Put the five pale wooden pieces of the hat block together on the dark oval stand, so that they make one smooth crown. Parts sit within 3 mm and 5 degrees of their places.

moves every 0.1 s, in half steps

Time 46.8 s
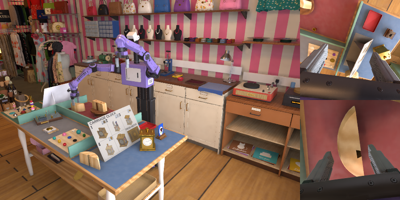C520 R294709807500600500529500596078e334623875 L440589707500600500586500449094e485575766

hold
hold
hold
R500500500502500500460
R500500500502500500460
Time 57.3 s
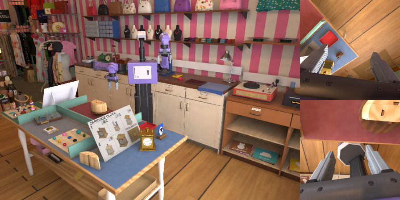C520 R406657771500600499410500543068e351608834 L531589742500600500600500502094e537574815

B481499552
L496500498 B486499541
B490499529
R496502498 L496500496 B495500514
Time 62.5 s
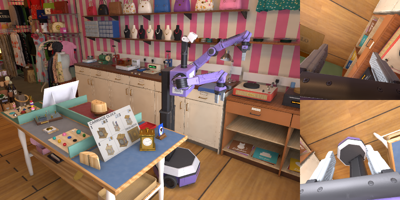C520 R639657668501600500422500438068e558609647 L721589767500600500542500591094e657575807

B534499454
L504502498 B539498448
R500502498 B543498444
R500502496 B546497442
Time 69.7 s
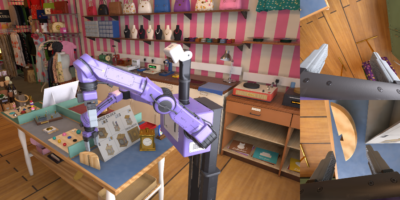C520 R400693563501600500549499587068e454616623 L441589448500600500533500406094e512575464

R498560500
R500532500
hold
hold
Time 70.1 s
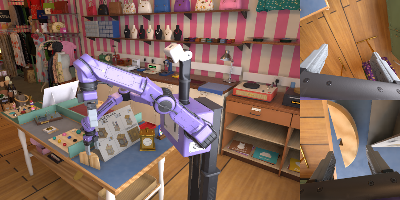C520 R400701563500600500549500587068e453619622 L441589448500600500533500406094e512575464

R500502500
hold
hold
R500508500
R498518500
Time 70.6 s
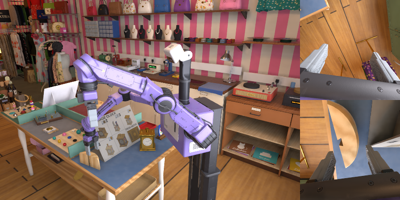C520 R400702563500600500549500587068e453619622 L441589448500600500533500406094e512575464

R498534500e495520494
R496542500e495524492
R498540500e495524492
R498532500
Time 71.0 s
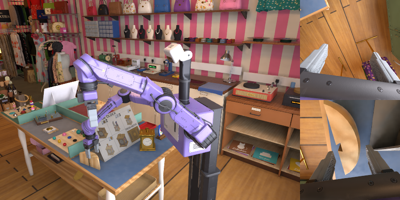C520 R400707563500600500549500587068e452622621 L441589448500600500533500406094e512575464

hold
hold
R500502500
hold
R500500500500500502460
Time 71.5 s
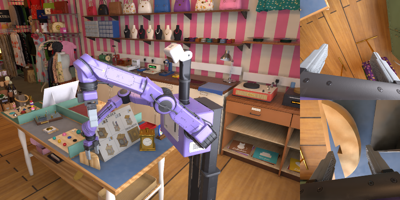C520 R400710563500600500549500587068e452623621 L441589448500600500533500406094e512575464

R500500500500500502460
R500500500500500500460
R500500498500500500490
R500500498500500500490
R500500500500500500490
hold
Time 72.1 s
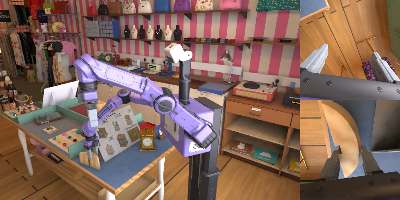C520 R400710563500600500549500587047e452623621 L441589448500600500533500406094e512575464

hold
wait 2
R500486500
R500468500
R500434498
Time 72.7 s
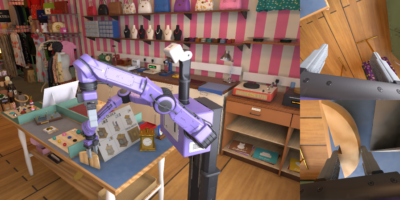C520 R399707563500600500549500587047e452623621 L440589448500600500533500406094e512575464

R502402500
R506368501500498500500e514450523
R513346505500494500500e521442528
R525336510500486500500e528444537
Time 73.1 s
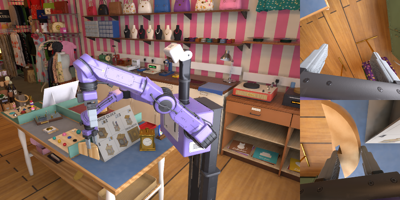C520 R401687564500600500547500588047e454615624 L441589448500600500533500406094e513575464

R542338516500476500500
R563346524500464500500
R579354530500456500500
R594360537500448500500
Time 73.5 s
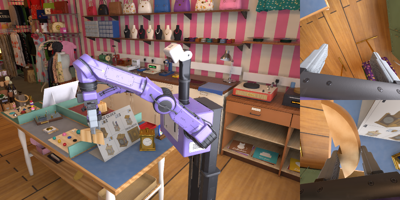C520 R410663567500600499529501596047e461607633 L441589448500600500533500406094e512575464

R600368540502444500500
R596380539502446500500e550484555
R586396534502452500500
R565420526500462500500
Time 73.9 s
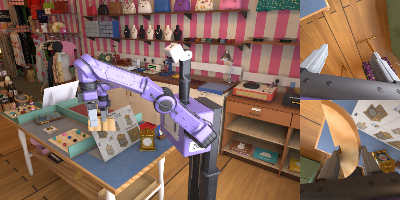C520 R424646573499600500504500600047e470603642 L441589448500600500533500406094e513574464

R544444518500474498500
R525468510500484498500
hold
hold
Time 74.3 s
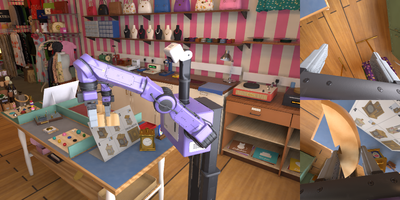C520 R430639575500600500492500600047e472602645 L441589448500600500533500406094e513574464

hold
hold
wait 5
B499500501
B496500504
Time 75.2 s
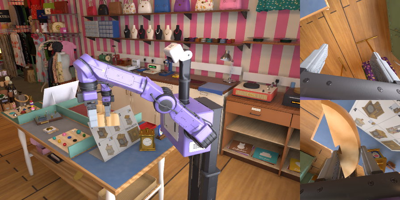C520 R430639575500600500491500600047e472602645 L441589448500600500533500406094e513574464

R502496500500500502500 B492500509
R504496500 B488500514
B484500519
B479500523
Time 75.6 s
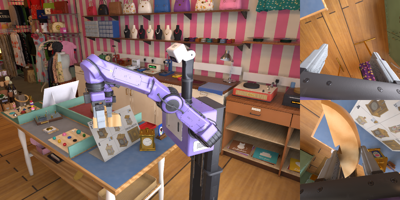C520 R433639572500600500487500599047e473602644 L450589445500600500537500407094e520574464

R504496498 B475499528
L504498500 B470499533
L506498499 B466499537
B462499540
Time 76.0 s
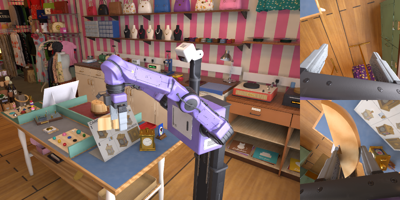C520 R441639565500600500479500598047e475602640 L468589440500600500545500411094e538574465

B459498546
B455498550
L504498500 B452498553
B448497556
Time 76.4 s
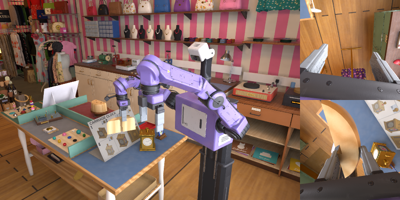C520 R458639555500600500464500593047e479602635 L504589436500600500558500419094e565574470

R502498502 B445497562
L504498502 B441496565
L504498502 B438496567
R502496502 B435496571
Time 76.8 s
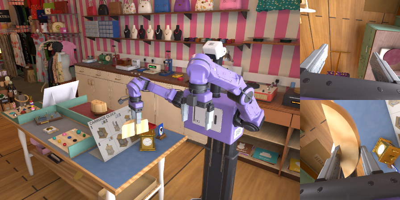C520 R480639546500600500448500585047e485602629 L547589437500600500572500431094e600574483

R502496502 B433495572
B431495576
L502498502 B429495578
B426494580
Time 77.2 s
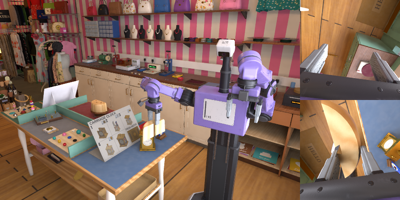C520 R503639541500600500433500574047e494602623 L589589447500600500584500446094e637574505

B424494584
B423494584
B422494584
R498498502 B421493587
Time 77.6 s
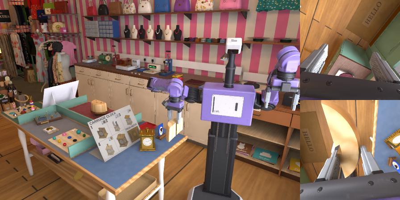C520 R537639543500600500415500553047e505602620 L646589476500600500595500470094e672574539

B420493588
B419493588
B419493588
B419492589
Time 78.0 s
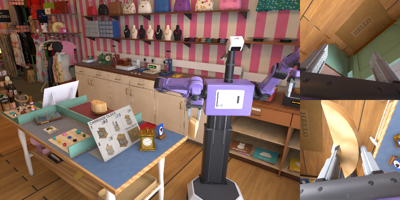C520 R564639551500600500406500533047e517602619 L685589509500600500600500492094e699574582

B419492589
B418493587
B419493586
B420493586
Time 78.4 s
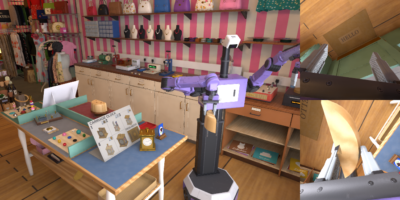C520 R594639570500600500400500505047e529602621 L722589564500600500598500521094e714574631

B422493586
B423493583
B424493581
B426494578
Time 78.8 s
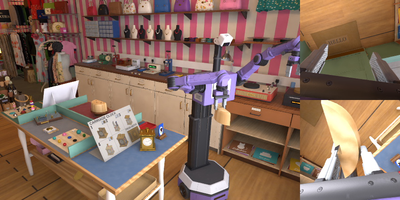C520 R613639589500600500401500483047e540602625 L739589611500600500591500541094e716574681

B428494575
B430495574
B432495571
B435495568
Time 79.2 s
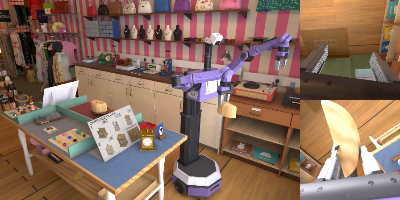C520 R629639615500600500409500459047e548602632 L746589668500600500578500562094e708574725

L498500498 B437496566
B440496561
B443497557
R496498498 B447497555
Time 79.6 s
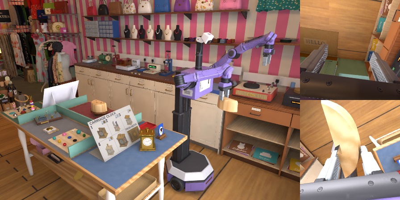C520 R636638638500600500418500443047e554602639 L741589711500600500565500576094e693574761

B450497551
L500500496 B454498548
B457498543
B461499539
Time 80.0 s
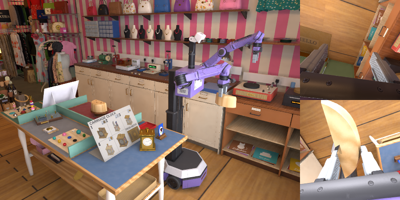C520 R638638653500600500426500433047e557602645 L733589739500600500555500583094e677574786

B465499535
B469499530
B473499527
B477500522
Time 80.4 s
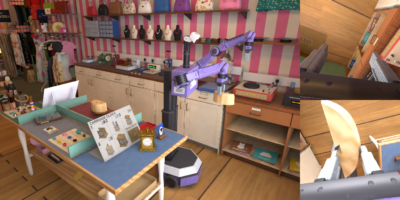C520 R639638666500600500433500426047e559602649 L724589761500600500546500589094e663574802

R500498498 B481500517
L500500496 B485500515
L500500496 B489500512
B494500508
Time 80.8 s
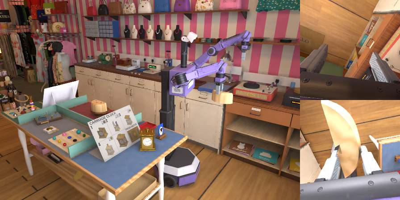C520 R637638672500600500436500423047e558602652 L719589770500600500542500591094e657574809

B498500503
B501500499
B501500493
B501500486
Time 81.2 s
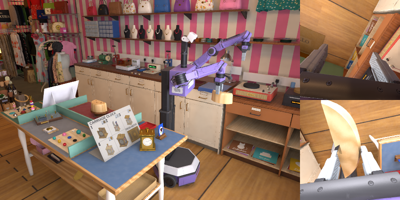C520 R637639671500600500435500424047e557602652 L719589768500600500544500590094e657574808

B501500479
R494498501 B502500473
R496498498 L498498498 B502500468
B503500462
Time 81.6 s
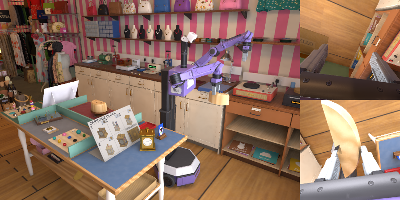C520 R627639665500600500429500429047e548602653 L718589756500600500551500586094e659574802

B503500456
R500498500500502500500 L498500498 B503500451
R498498500 B503500447
B504500442
